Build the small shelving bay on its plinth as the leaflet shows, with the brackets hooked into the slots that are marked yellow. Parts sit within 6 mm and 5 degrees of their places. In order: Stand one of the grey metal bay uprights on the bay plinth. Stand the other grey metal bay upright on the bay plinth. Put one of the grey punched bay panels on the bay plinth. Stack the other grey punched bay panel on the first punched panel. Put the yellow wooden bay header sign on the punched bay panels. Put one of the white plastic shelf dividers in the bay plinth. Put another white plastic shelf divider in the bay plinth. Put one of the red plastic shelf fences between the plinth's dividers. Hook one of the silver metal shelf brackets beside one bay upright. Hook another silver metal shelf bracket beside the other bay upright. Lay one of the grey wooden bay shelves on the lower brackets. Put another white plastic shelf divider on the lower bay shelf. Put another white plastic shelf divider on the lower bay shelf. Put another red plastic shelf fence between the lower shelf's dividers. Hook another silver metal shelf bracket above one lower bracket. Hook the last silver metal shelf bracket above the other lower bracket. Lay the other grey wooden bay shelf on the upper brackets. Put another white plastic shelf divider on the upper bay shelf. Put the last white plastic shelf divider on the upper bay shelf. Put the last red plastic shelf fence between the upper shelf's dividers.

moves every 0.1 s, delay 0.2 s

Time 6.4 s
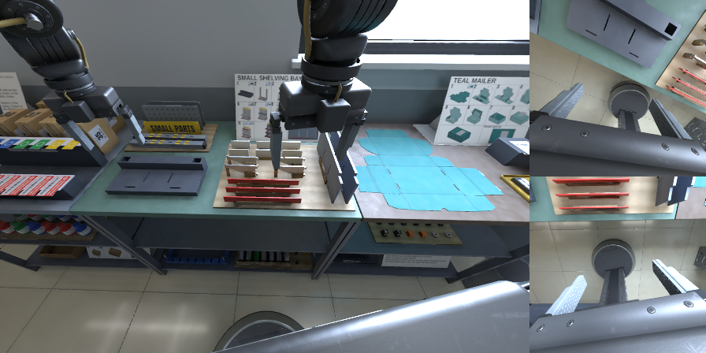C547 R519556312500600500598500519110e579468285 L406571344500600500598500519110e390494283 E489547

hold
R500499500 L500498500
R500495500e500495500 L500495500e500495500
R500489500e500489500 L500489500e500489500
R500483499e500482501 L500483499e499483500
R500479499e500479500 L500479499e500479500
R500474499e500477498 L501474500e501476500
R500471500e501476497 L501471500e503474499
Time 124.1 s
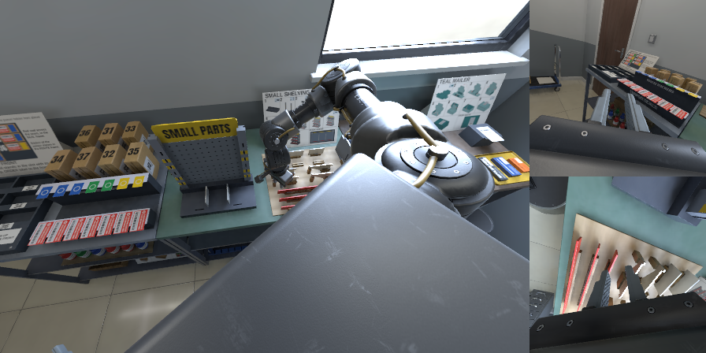C556 R522672358510599510438498579026e558568370 L371650223416500554554500584026e441622132 E459556

R546500507498520501500
R545501507498520501500
R544505507498520501500e541491486
R542510507498519501500
R532519505499518501500
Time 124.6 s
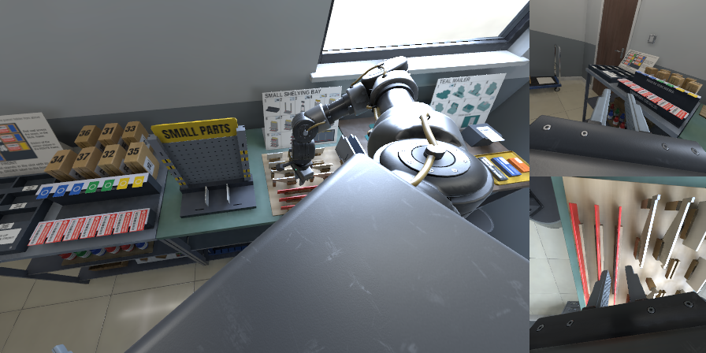C556 R542672361510599504465500594026e582564364 L371650223416500554554500584026e441622132 E459556

R522524504499516501500
R511519502500510501500
R504508501
hold
hold
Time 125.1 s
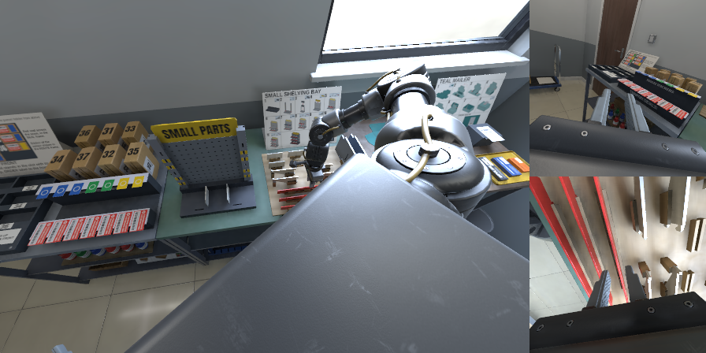C556 R552680363509600500486501599026e588566361 L371650223416500554554500584026e441622132 E459556

hold
hold
hold
hold
R500513500
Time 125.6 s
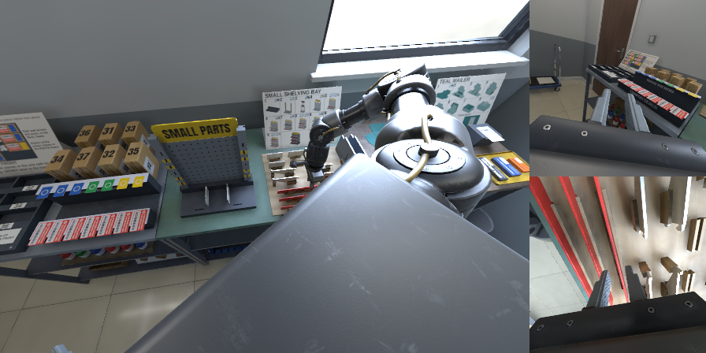C556 R552680363509600500485501599026e588566361 L371650223416500554554500584026e441622132 E459556

R501525500
R502529500
R502524501500500501500
R501514500
hold
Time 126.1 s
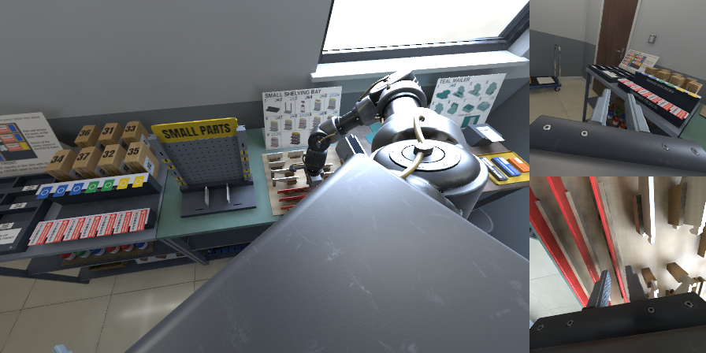C556 R553691363509600500485501599026e585572361 L371650223416500554554500584026e441622132 E459556

hold
R500499500500500500474
R500500500
hold
hold
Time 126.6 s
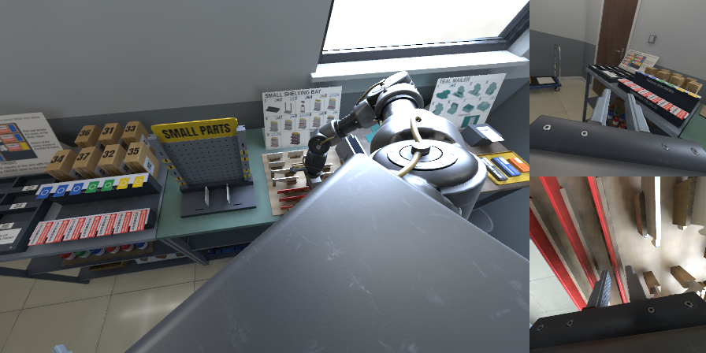C556 R553691363508600500485501599013e585572361 L371650223416500554554500584026e441622132 E459556

hold
hold
hold
hold
R500487500
R498474500
